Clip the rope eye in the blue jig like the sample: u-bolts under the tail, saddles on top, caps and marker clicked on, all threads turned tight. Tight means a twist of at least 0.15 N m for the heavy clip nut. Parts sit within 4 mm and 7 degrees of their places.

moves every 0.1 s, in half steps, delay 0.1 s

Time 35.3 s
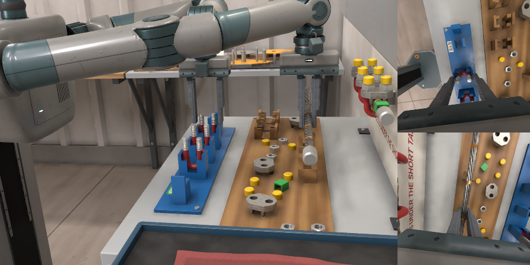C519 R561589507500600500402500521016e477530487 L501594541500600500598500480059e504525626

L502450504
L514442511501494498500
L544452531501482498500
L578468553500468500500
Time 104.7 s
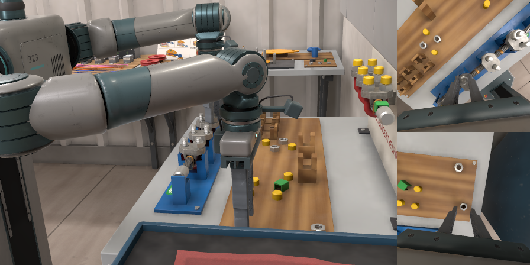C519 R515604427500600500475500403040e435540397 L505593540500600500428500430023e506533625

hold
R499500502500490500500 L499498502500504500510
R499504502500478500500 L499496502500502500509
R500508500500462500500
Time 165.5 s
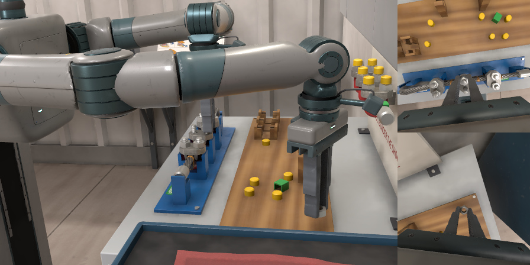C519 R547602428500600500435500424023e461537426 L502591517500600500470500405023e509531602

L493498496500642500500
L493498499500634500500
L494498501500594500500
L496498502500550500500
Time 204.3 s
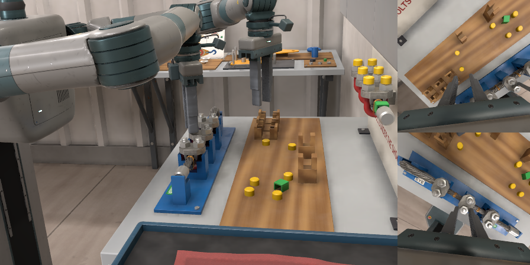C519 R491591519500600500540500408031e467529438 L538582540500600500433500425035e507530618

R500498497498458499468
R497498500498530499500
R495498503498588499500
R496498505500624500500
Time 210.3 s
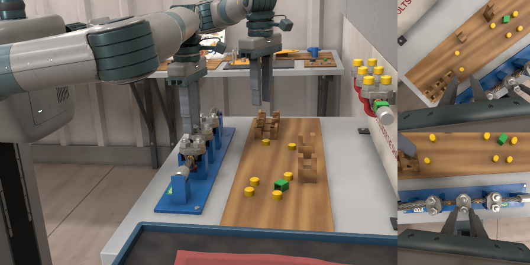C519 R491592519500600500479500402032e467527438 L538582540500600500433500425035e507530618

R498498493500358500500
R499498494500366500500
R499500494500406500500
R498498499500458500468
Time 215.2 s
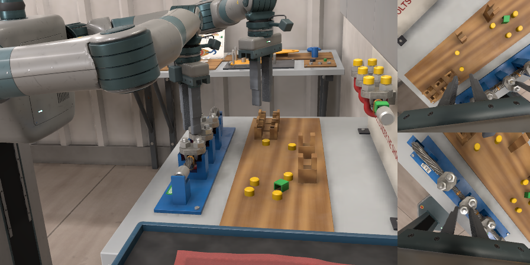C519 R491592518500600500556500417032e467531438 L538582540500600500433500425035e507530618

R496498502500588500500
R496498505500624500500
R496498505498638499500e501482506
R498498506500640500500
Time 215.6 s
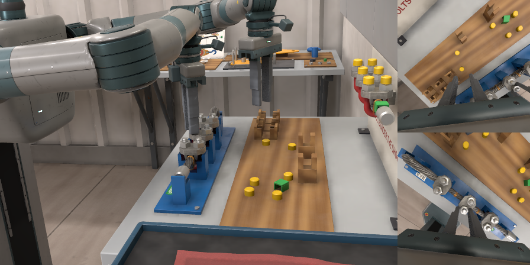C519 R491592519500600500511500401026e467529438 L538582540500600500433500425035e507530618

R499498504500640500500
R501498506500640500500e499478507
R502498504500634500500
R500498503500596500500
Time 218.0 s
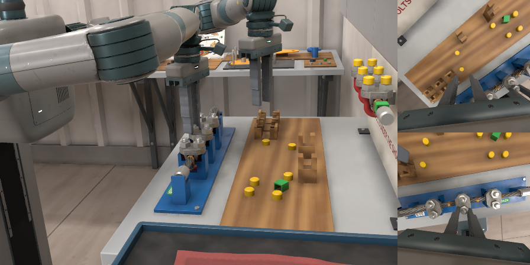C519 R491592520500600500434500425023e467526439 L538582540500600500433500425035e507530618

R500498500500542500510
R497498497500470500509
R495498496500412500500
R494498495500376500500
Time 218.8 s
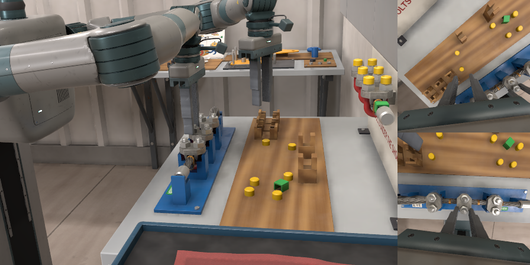C519 R491592519500600500490500401032e467529438 L538582540500600500433500425035e507530618

R499498494500366500500
R498498496500406500500
R500498497500458500468
R497500500500530500500
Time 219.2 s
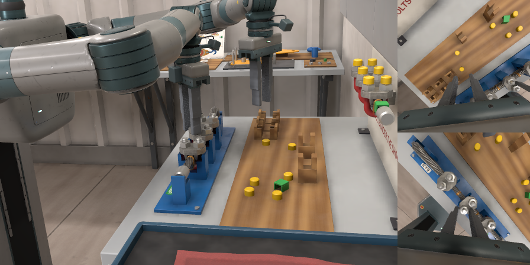C519 R491592518500600500556500417032e467531437 L538582540500600500433500425035e507530618

R497500503498588499500
R496500505498624499500
R498500506500638500500e501482508
R498500506500640500500
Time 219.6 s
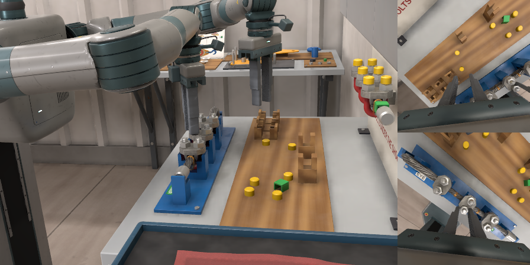C519 R491592519500600500511500401026e467529438 L538582540500600500433500425035e507530618

R499500504500642500500
R501500506500640500500
R502500504500634500500
R500500503500594500500
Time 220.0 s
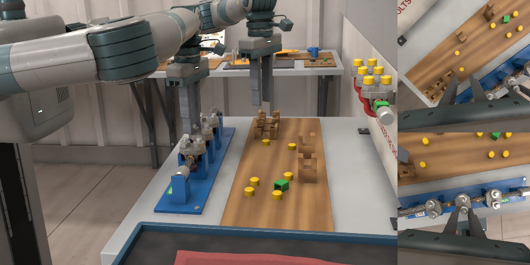C519 R491592520500600500434500425026e467526439 L538582540500600500433500425035e507530618

R499500502500550500500
hold
hold
hold
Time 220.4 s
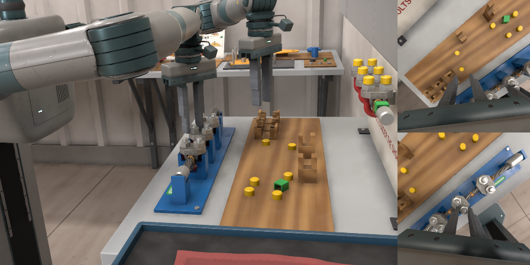C519 R491592520500600500414500450026e467525439 L538582540500600500433500425035e507530618

R496500499500454500510
R495500496500406500505e501512498
R494498495500370500500
R495496493500362500500
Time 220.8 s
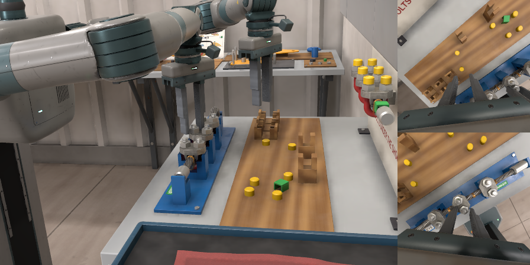C519 R491592520500600500434500425031e467526439 L538582540500600500433500425035e507530618

R495498493500360500500
R498498493500360500500
R498500493500360500500e501518498
R499498494500368500500
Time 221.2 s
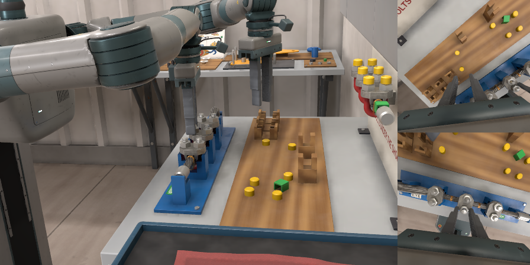C519 R491592519500600500511500401031e467530438 L538582540500600500433500425035e507530618

R499498494498406499500
R498498499498458499468
R497498500500530500500
R495498503500586500500
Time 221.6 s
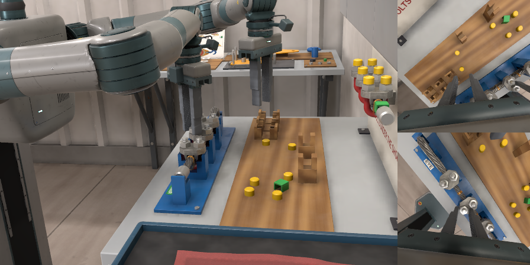C519 R491592518500600500557500418026e467531438 L538582540500600500433500425035e507530618

R496498505500624500500
R496500505500636500500e501486506
R498498506500640500500
R499498504500642500500
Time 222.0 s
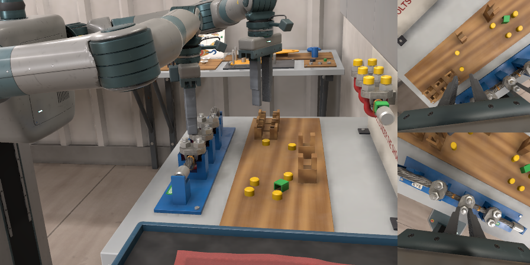C519 R491592519500600500490500400023e467528438 L538582540500600500433500425035e507530618

R501500506500642500500
R502500504500634500500e499482504
R500498503500594500500
R499498502500542500510
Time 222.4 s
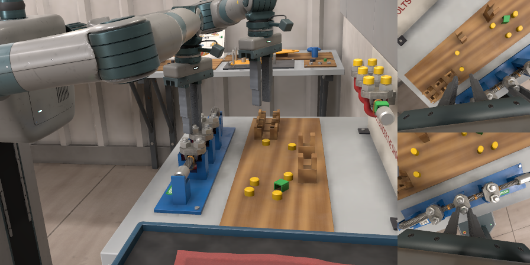C519 R491592520500600500421500439023e467525439 L538582540500600500433500425035e507530618

R497498497500470500509
R495498496500412500500
R494498495500376500500
R494500495500364500500
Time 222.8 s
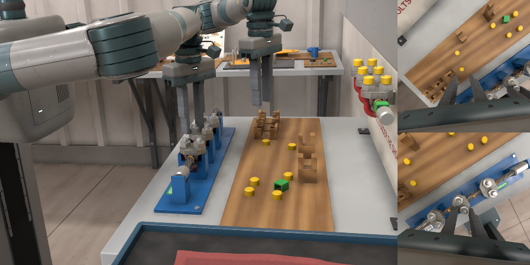C519 R491592520500600500434500425032e467527439 L538582540500600500433500425035e507530618

R495500493500360500500e501520496
R498498493500360500500e499514494
R498498493500360500500
R499498494500366500500
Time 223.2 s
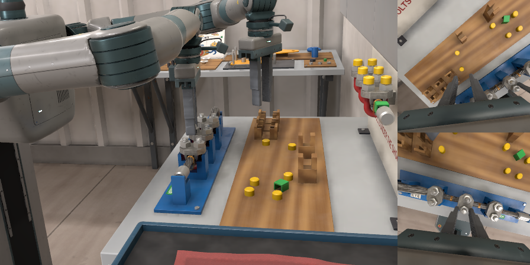C519 R491592519500600500511500401032e467529438 L538582540500600500433500425035e507530618

R499498494500406500500
R500498497500458500468
R497498500500530500500
R495500503500588500500
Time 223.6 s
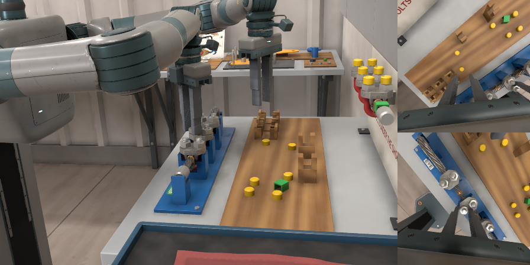C519 R491592518500600500556500417026e467531438 L538582540500600500433500425035e507530618

R496500505500624500500
R496500505500638500500
R498500506500640500500e499478504
R499500504500640500500
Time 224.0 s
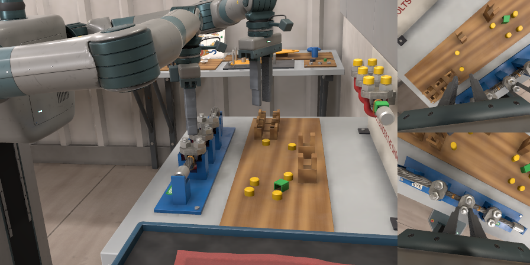C519 R491592519500600500490500401026e467529438 L538582540500600500433500425035e507530618

R501500506500640500500
R502500504498634499500
R500500503500596500500
R500498500500542500510
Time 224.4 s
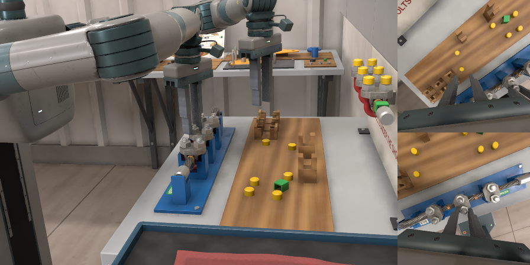C519 R491592520500600500421500439026e467525439 L538582540500600500433500425035e507530618

R497498497500470500505
R495498496500412500500
R494498495500376500500
R494498495500364500500
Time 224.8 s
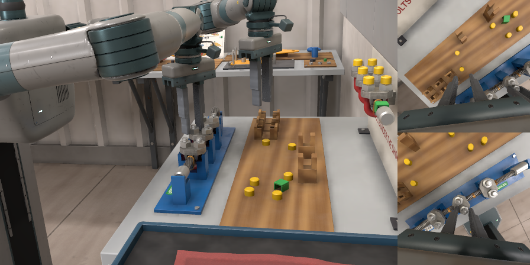C519 R491592520500600500427500431031e467526439 L538582540500600500433500425035e507530618

R495498493500360500500e501520496
R498498493500360500500e501516498
R498500493500360500500
R499500494500366500500
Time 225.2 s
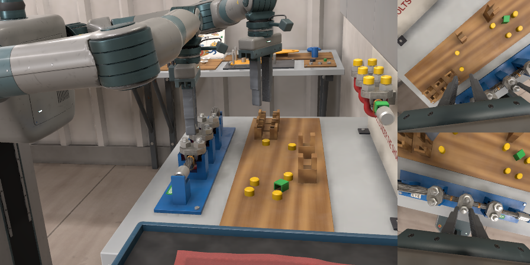C519 R491592519500600500511500401031e467530438 L538582540500600500433500425035e507530618

R498498496500404500500
R498498499500458500468
R497498500500530500500
R497500503500588500500
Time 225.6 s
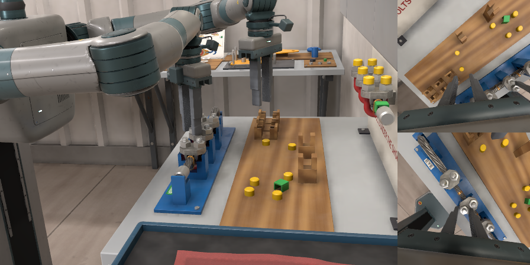C519 R491592518500600500557500418023e467532438 L538582540500600500433500425035e507530618

R496500505498624499500e501484506
R498500506498638499500
R498500506498640499500
R501500506500642500500
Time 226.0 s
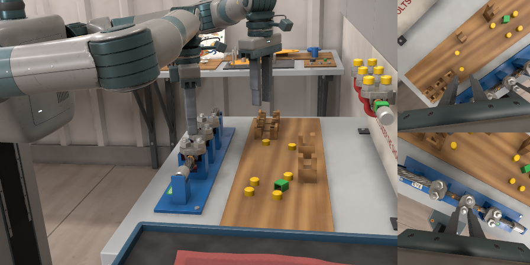C519 R491593519500600500490500400023e467529438 L538582540500600500433500425035e507530618

R502500504500642500500e499480504
R502500504500634500500
R500500503498596499500
hold
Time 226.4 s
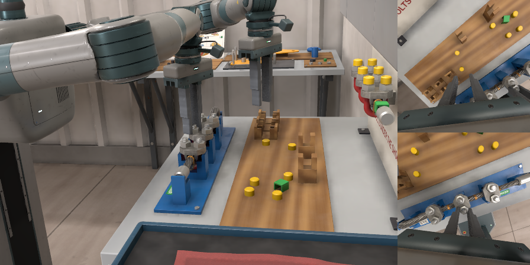C519 R491593520500600500421500438023e467525439 L538582540500600500433500425035e507530618

R498498499500518500500
hold
hold
hold
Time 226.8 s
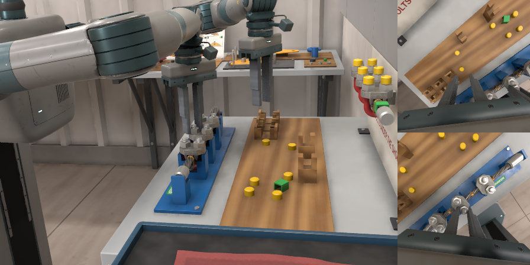C519 R491593520500600500414500449023e467525439 L538582540500600500433500425035e507530618

R497498497500462500510
R498498496500424500509
R497500495500394500500
R498500496500386500500
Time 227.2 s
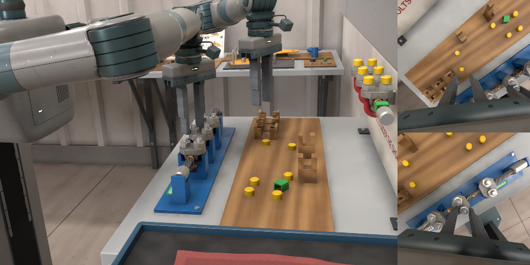C519 R491593520500600500430499429032e467527439 L538582540500600500433500425035e507530618

R498498496500384500500
R500498497500390500500e501512498
R500498497500422500500
R498498499500462500468
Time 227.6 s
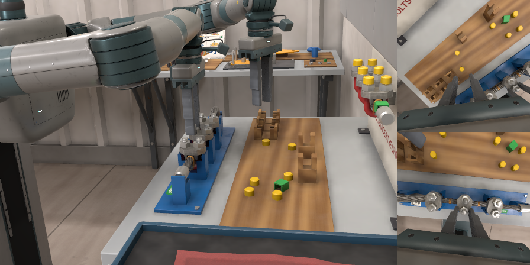C519 R492593519500600500489500401032e467529438 L538582540500600500433500425035e507530618

R498498499500512500500
R497498500501546498500
R497498500501564498500
R497498500500564500500
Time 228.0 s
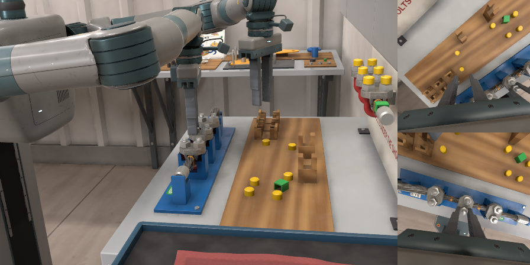C519 R492593519500600500484500401023e467528438 L538582540500600500433500425035e507530618

R499498502500554500500
R499498502500542500500
R497498500500532497500
R497498500500524497500
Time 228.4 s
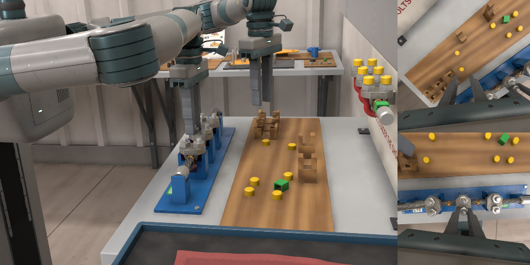C519 R492593519499600500456499410023e467528439 L538582540500600500433500425035e507530618

hold
R498498499500510500500
hold
hold
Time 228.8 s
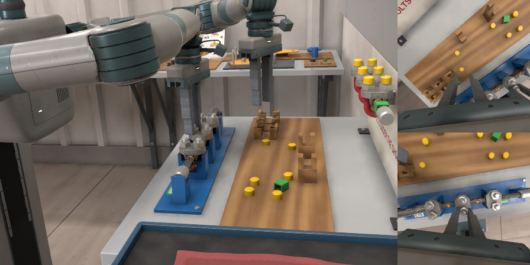C519 R492593519500600499451499413023e467527439 L538582540500600500433500425035e507530618

hold
R497498500500504500510
R497496500500504500509
hold
R497492500
R497478500
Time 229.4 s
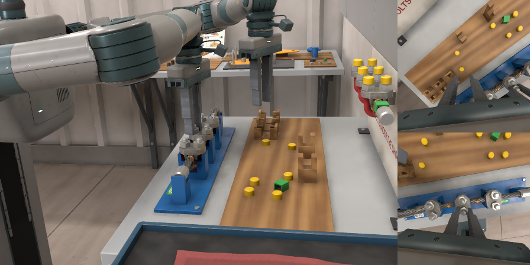C519 R492593519500600499450499413023e467527439 L538582540500600500433500425035e507530618

R499464494
R508452471501506498500
R519448438501508498500
R534458401500516500500
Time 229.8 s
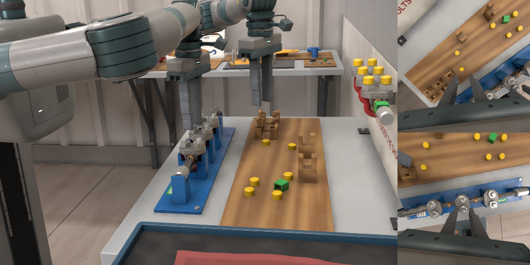C519 R493587517500600500448500415032e465524436 L538582540500600500433500425035e507530618

R543474372500522500500
R548488359500528500500e447504413
R549496352500530500500e445506416 L497498495
R549498352500534500500 L494500482
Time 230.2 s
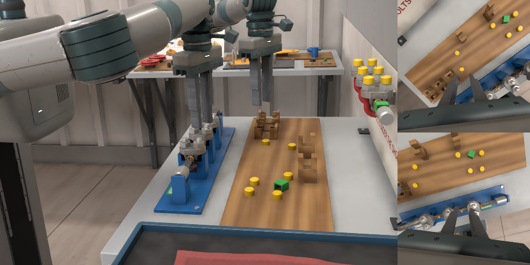C519 R500583496500600500437500422032e456523421 L538582540500600500433500425035e507530618

R549498352500536500497 L489504463500498500500
R551498353498538499500 L484510430500494500500
R552498351498538499500 L479516403500488500500
R552498351498538499500 L474520380500484500500
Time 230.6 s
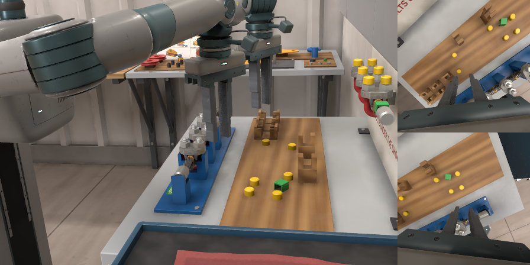C519 R509582470500600501422500437029e447525410 L536584532500600500435500424035e508531610

R552496351498536499500 L471522368500482500500
R551496353498534499500 L469522361500480500500
R549496354498532499500 L469524358500480500500
R547498363498528499500e494498495 L470528359498480499500
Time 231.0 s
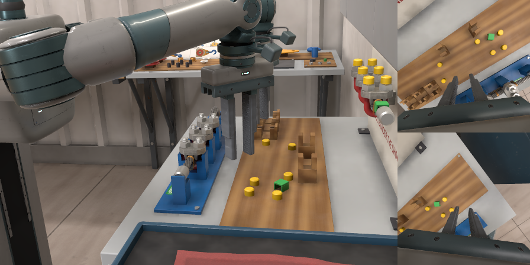C519 R517582448499600501412500453029e443526406 L532587513500600500442500418035e509532594

R543498375497522497500 L472534364498482499500
R534498401496516499500 L474546380498484499500
R526496431497510497500 L477556401498488499500
R515496463 L483558435
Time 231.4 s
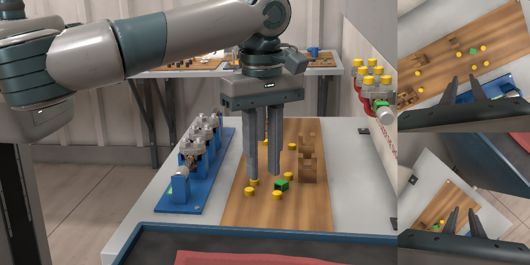C519 R524582423499600501405500467029e442526405 L527594487500600501453501412035e504535567

R509496486498502499500 L492552465
L496536489498498499500
L498522499
hold
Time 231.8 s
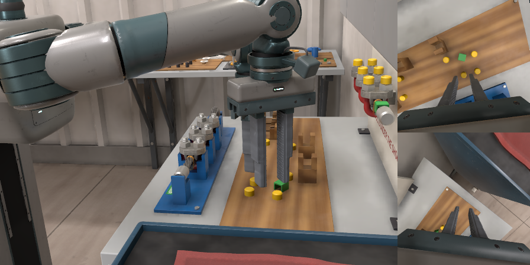C519 R526582420500600500405500469029e443526405 L525603480500600500455500411035e503540562

hold
L497498503
L497498503
hold
hold
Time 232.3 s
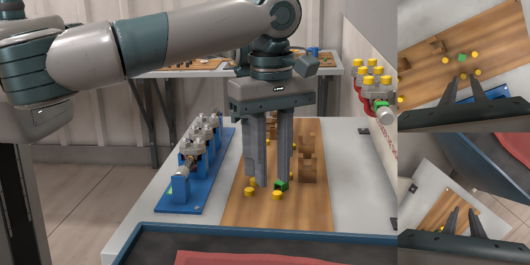C519 R526582420500600500405500469029e443526405 L525604480500600500455500411035e503540562

hold
hold
R498496506 L498498506
hold
R499496507
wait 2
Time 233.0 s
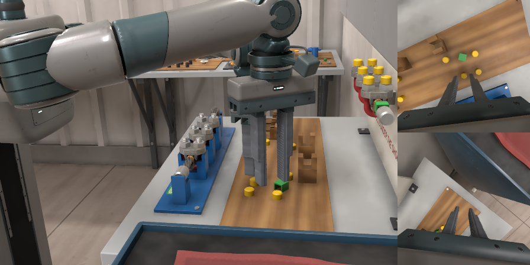C519 R526582420500600500405500469029e443526406 L525604480500600500455500411035e503540563

hold
L499516502
L499532502
L499540502
L499534502
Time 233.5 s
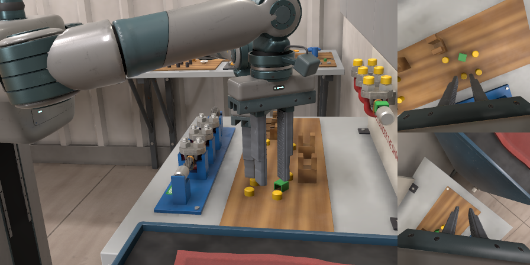C519 R526582420500600500405500469029e443526406 L525607480500600500455500411035e503543563

hold
L497508503500500500465
hold
hold
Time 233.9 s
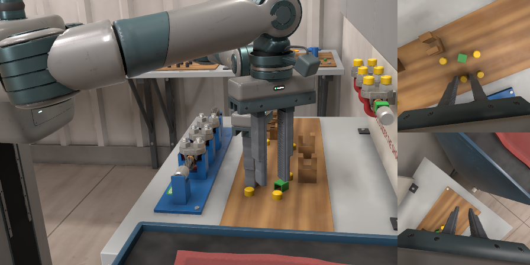C519 R526582420500600500405500469029e443526406 L525611480500600500455500411020e503544563

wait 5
L499496502
L497484503
L495464506
L484436523498498499500
